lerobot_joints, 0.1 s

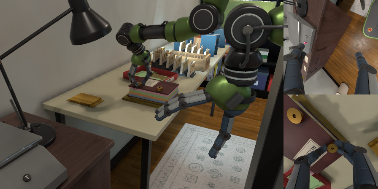R joints 25 5 75 -31 -105 -55, 385 -406 890, 1 0 -100, 89 46 1, 21, tips 0 -17 144, 12 18 146, -12 23 147. L joints -14 -49 136 1 -91 14, 233 219 1014, 59 -1 -81, -81 0 -59, 126, tips 0 75 145, 12 -74 147, -12 -74 147. Torso joints 826. Base. Camera 306 674 1286, 6 -92 -39, -100 -8 3
{"right_j1.pos": 25.2, "right_j2.pos": 5.4, "right_j3.pos": 75.2, "right_j4.pos": -30.8, "right_j5.pos": -105.1, "right_j6.pos": -54.6, "right_grip.pos": 16, "right_thumb_x.pos": 0.0, "right_thumb_y.pos": -17.5, "right_thumb_z.pos": 144.1, "right_index_x.pos": 11.5, "right_index_y.pos": 18.0, "right_index_z.pos": 146.3, "right_middle_x.pos": -11.5, "right_middle_y.pos": 22.6, "right_middle_z.pos": 146.8, "left_j1.pos": -14.2, "left_j2.pos": -49.2, "left_j3.pos": 136.0, "left_j4.pos": 0.6, "left_j5.pos": -90.6, "left_j6.pos": 13.9, "left_grip.pos": 100, "left_thumb_x.pos": 0.0, "left_thumb_y.pos": 75.2, "left_thumb_z.pos": 145.4, "left_index_x.pos": 11.5, "left_index_y.pos": -74.1, "left_index_z.pos": 146.5, "left_middle_x.pos": -11.5, "left_middle_y.pos": -74.1, "left_middle_z.pos": 146.5, "t1.pos": 825.7, "forward.pos": 0.0, "left.pos": 0.0, "turn_left.pos": 0.0}

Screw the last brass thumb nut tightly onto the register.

{"right_j1.pos": 25.2, "right_j2.pos": 5.4, "right_j3.pos": 75.2, "right_j4.pos": -30.8, "right_j5.pos": -105.2, "right_j6.pos": -54.5, "right_grip.pos": 24, "right_thumb_x.pos": 0.0, "right_thumb_y.pos": -24.5, "right_thumb_z.pos": 145.1, "right_index_x.pos": 11.5, "right_index_y.pos": 26.0, "right_index_z.pos": 146.3, "right_middle_x.pos": -11.5, "right_middle_y.pos": 27.7, "right_middle_z.pos": 146.8, "left_j1.pos": -14.3, "left_j2.pos": -49.2, "left_j3.pos": 136.0, "left_j4.pos": 0.6, "left_j5.pos": -90.6, "left_j6.pos": 14.0, "left_grip.pos": 100, "left_thumb_x.pos": 0.0, "left_thumb_y.pos": 75.2, "left_thumb_z.pos": 145.4, "left_index_x.pos": 11.5, "left_index_y.pos": -74.1, "left_index_z.pos": 146.5, "left_middle_x.pos": -11.5, "left_middle_y.pos": -74.1, "left_middle_z.pos": 146.5, "t1.pos": 825.6, "forward.pos": -0.2, "left.pos": -0.1, "turn_left.pos": 0.0}
